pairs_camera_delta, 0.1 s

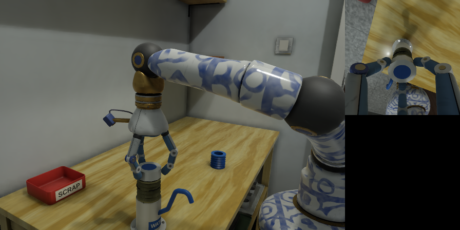R -58 126 606, -3 97 24, 54 -18 82, 56, tips 0 -35 146, 30 17 146, -34 19 146. Base. Camera 428, 3 -97 -24

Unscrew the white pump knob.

position x=+1 y=-2 z=+0 rotation rx=+0.8 ry=-23.8 rz=-5.8 grip=-19 thumb thumb_x=+0 thumb_y=+29 thumb_z=-13 index index_x=-34 index_y=-20 index_z=-20 middle middle_x=+38 middle_y=-22 middle_z=-20
